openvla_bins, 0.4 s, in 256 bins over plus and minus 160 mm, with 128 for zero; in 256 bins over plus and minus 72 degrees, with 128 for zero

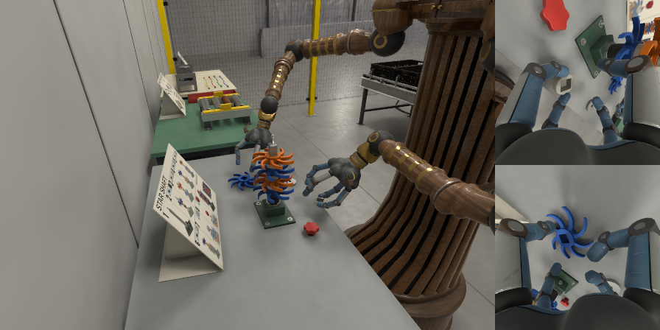R 24 2 1250, -26 94 20, 96 26 0, 82, tips 0 -67 179, 34 0 132, 0 34 132, -67 0 179. L 258 111 1003, -61 65 46, -72 -21 -66, 82, tips 0 62 179, 38 3 180, -3 -39 180, -62 0 179. Base. Camera 669, -6 -88 -48

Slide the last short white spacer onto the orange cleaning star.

128 128 128 128 128 128 107 128 128 128 128 128 128 128 128 128 128 128 128 141 95 110 114 174 138 87 128 128 128 128 128 128 128 128 128 128 128 128 128 128 128
